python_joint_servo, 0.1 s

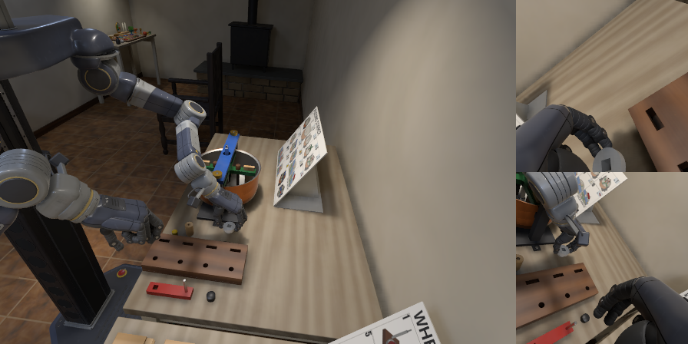R joints 79 50 -69 133 66 -92 3, 360 -201 243, 0 0 -100, 82 57 1, 44, tips 14 17 124, 24 76 125, 6 76 125, -10 40 66, -22 39 59. L joints 26 57 -98 89 19 -75 81, 511 48 55, 0 0 -100, -100 -10 0, 34, tips 15 -21 124, 24 -70 126, 7 -70 125, -10 -40 62, -21 -40 56. Torso joints 631. Base. Camera 634 -543 696, -6 82 -57, 99 12 7
right.servo_j([1.371, 0.871, -1.204, 2.319, 1.148, -1.612, 0.054])
right.gripper.move(0.044)
right.move_thumb(0.014, 0.017, 0.124)
right.move_index(0.024, 0.076, 0.125)
right.move_middle(0.006, 0.076, 0.125)
right.move_ring(-0.010, 0.040, 0.066)
right.move_little(-0.022, 0.039, 0.059)
left.servo_j([0.447, 0.988, -1.709, 1.561, 0.340, -1.304, 1.421])
left.gripper.move(0.034)
left.move_thumb(0.015, -0.021, 0.124)
left.move_index(0.024, -0.070, 0.126)
left.move_middle(0.007, -0.070, 0.125)
left.move_ring(-0.010, -0.040, 0.062)
left.move_little(-0.021, -0.040, 0.056)
torso.move(0.631)
base.move(0.000, 0.000, 0.000)

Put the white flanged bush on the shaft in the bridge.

right.servo_j([1.370, 0.872, -1.203, 2.319, 1.149, -1.612, 0.055])
right.move_thumb(0.014, 0.017, 0.125)
right.move_middle(0.006, 0.077, 0.125)
right.move_little(-0.021, 0.039, 0.058)
left.servo_j([0.446, 0.999, -1.692, 1.578, 0.355, -1.327, 1.410])
left.gripper.move(0.019)
left.move_thumb(0.016, -0.029, 0.123)
left.move_index(0.023, -0.065, 0.125)
left.move_middle(0.007, -0.066, 0.124)
left.move_ring(-0.010, -0.040, 0.059)
left.move_little(-0.020, -0.040, 0.055)
